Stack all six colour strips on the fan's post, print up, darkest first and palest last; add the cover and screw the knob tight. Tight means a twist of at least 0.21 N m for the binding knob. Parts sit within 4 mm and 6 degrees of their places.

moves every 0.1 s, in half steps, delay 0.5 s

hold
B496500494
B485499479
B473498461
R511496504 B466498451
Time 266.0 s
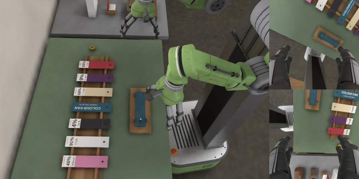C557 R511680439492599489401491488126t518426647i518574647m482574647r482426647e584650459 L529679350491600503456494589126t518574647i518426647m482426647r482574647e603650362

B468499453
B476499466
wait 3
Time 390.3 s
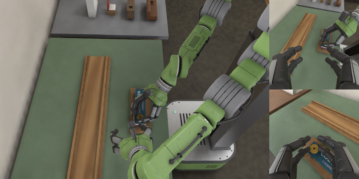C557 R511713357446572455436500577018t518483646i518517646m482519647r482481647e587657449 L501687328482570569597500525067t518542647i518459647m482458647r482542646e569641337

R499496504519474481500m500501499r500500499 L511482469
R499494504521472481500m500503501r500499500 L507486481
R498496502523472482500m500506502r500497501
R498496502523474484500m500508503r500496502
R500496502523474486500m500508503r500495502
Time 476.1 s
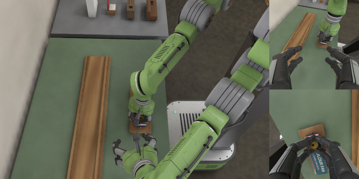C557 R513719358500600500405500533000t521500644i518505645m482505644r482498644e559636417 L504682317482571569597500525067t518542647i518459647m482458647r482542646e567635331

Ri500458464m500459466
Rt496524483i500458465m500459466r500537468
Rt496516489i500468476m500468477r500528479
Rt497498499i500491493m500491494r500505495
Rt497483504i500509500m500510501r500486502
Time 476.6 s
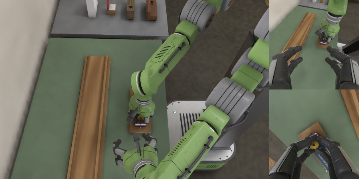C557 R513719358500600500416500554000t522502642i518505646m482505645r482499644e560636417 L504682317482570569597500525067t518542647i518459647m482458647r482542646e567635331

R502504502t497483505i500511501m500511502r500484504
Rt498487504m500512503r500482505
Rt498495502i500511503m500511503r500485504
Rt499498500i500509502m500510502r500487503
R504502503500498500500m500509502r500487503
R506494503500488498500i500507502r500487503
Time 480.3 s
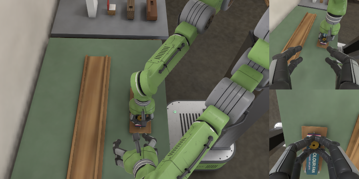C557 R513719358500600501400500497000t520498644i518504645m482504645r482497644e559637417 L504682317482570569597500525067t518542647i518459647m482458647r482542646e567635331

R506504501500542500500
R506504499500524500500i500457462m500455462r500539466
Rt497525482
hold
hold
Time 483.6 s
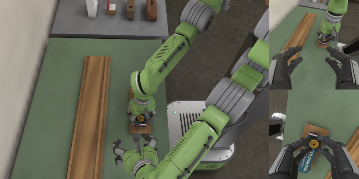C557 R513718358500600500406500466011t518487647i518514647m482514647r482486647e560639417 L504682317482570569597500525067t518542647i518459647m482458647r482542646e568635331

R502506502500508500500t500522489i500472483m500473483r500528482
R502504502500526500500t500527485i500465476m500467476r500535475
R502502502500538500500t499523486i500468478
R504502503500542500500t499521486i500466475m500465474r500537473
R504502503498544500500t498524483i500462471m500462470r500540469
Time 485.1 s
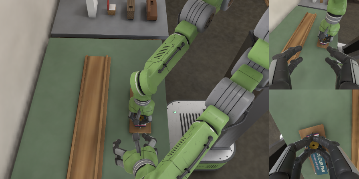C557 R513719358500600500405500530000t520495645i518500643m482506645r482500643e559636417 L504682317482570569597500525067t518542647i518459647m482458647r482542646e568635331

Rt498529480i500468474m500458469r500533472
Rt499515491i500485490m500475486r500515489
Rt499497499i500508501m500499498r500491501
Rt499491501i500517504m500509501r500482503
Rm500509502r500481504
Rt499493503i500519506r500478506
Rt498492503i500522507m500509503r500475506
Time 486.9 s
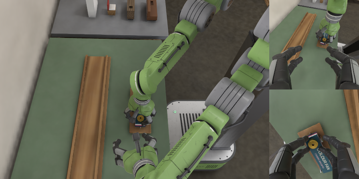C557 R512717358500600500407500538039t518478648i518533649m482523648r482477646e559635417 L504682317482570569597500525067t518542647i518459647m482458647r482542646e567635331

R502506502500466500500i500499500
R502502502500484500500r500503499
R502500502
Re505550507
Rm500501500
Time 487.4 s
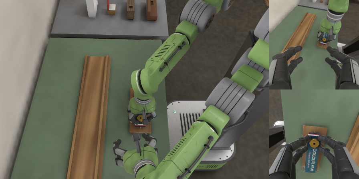C557 R513717358500600500403500477019t519483647i518518647m482517647r482479648e560638417 L504682317482570569597500525067t518542647i518459647m482458647r482542646e568635331

Rt500506500i500495500m500495500r500505500
hold
Rt500506500i500494500m500495500r500505500
Rt500506500i500494500m500495500r500505500
Rt500506500i500494500m500495500r500505500
Rt500506500i500494500m500495500r500505500
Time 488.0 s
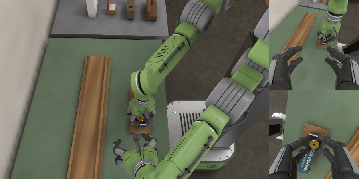C557 R513718358500600500406500466018t519483647i518517647m482516647r482483647e560638417 L504682317482570569597500525067t518542647i518459647m482458647r482542646e568635331

R502500502i500499500m500494500r500506500
R502504502t500513493i500481490m500481491r500518491
R501506504500510500500t500525484i500465476m500466477r500534477
R502506502500530500500t499526482i500463473m500464473r500535473
R502504502500544500500t499529480i500459469m500462470r500538470
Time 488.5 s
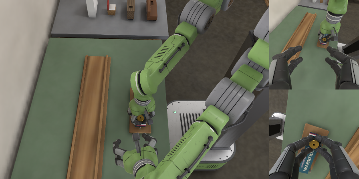C557 R513718358500600500406500466002t519492647i518510647m482510647r482490647e560638417 L504682317482570569597500525067t518542647i518459647m482458647r482542646e568635331

R504502503500550500500t498528479i500458466m500459466r500541466
R504502503500552500500t498530478i500457464m500458464r500543464
R502502502500552500500m500460466r500541466
R502502502500552500500m500459465r500540466
R504502503500552500500
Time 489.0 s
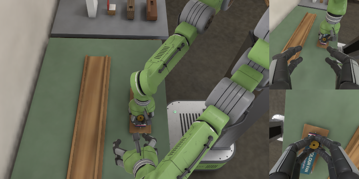C557 R513719358500600500403500475000t520499644i518504645m482504645r482495645e559638417 L504682317482570569597500525067t518542647i518459647m482458647r482542646e568635331

R506502503500542500500
R506502501500522500500
Re509554510
Re509554510
Rm500456464e509554510
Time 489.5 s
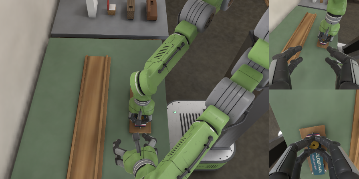C557 R513719358500600500402500518000t520498645i518505645m482505645r482498644e559636417 L504682317482570569597500525067t518542647i518459647m482458647r482542646e567635331

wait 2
Rt498527480i500460468m500459468r500536471
Rt498512492i500477486m500477486r500519488
Rt499493500i500502498m500501498r500495500
Rt499486501i500512501m500510501r500486502
Rt499487502r500486503
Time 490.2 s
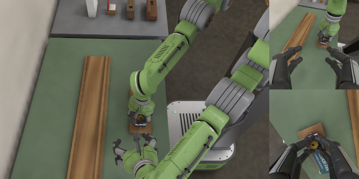C557 R513719358500600500407500536000t520498645i518505646m482506645r482498644e559636417 L504682317482570569597500525067t518542647i518459647m482458647r482542646e567635331

Rt499487503i500513503m500508502r500485504
Rt498491502i500509502m500507502r500489502
Rt499497501i500508502r500491502
R501498504500494500500t500501500m500505502r500492502
R501490504500482500500t500503500r500492503
R502486502500466500500i500503501m500504501r500493502
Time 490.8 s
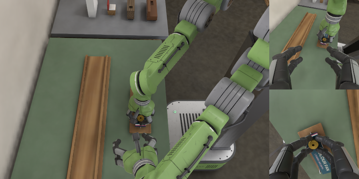C557 R513719358500600500407500537014t519484646i518514646m482514645r482487645e559635417 L504682317482570569597500525067t518542647i518459647m482458647r482542646e568635331

R504488501500450500500i500498500m500500499r500495501
R504494501500438500500i500496499m500498499r500503499
R504498503500434500500r500505499
R502502502500440500500r500505499
R502506502500450500500m500499500
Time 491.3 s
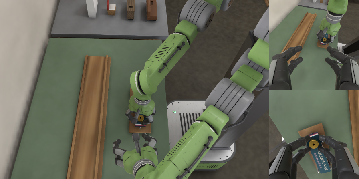C557 R513717358500600500403500525022t518483647i518521647m482519647r482479648e559635417 L504682317482570569597500525067t518542647i518459647m482458647r482542646e568635331

R502506502500466500500
hold
hold
hold
R502480502495500503500t500494500i500505500m500505500r500495500
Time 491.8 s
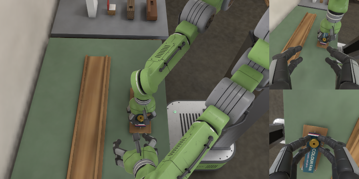C557 R513717358500600500404500473018t518483647i518518647m482518646r482482647e560637417 L504682317482570569597500525067t518542647i518459647m482458647r482542646e568635331

R501462506491500507500t500489500i500510500m500511500r500490500
R499448518484498511500t500485500i500515500m500515500r500485500
R499446532481498515500
R497446542477500518500
R494450550474500520500
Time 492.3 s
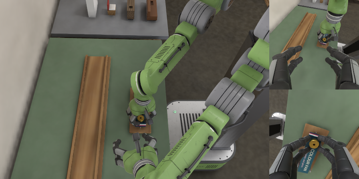C557 R513717358500600500406499467020t518482647i518518647m482518646r482482647e560638418 L504682317482570569597500525067t518542647i518459647m482458647r482542646e568635331

R491454553474500520500
R491456551477500518500
R493464541479502515500
R495474530484502511500
R499486516
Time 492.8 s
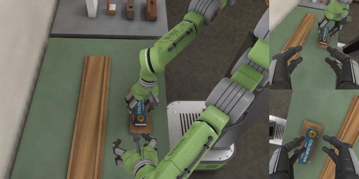C557 R512705364487598484407482467050t518467647i518533647m482532647r482467647e569640431 L504682317482570569597500525067t518542647i518459647m482458647r482542646e568635331

hold
hold
hold
hold
hold
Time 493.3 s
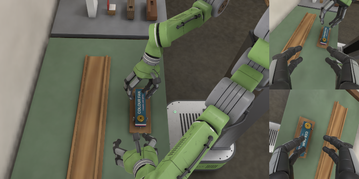C557 R510695373474591467411464473050t518467647i518533647m482533647r482467647e580644448 L504682317482570569597500525067t518542647i518459647m482458647r482542646e567635331

hold
R502498502
hold
hold
hold
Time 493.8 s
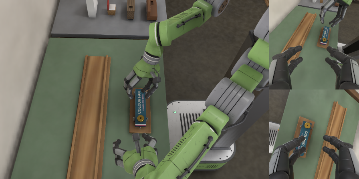C557 R509695373474591467411464473050t518467647i518533647m482533647r482467647e581644448 L504682317482570569597500525067t518542647i518459647m482458647r482542646e567635331

hold
hold
hold
hold
hold
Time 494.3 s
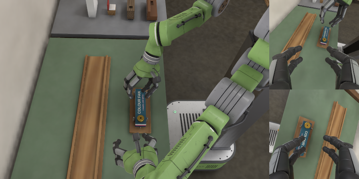C557 R509695374474591467411464473050t518467647i518533647m482533647r482467647e581644448 L504682317482570569597500525067t518542647i518459647m482458647r482542646e567635331

done
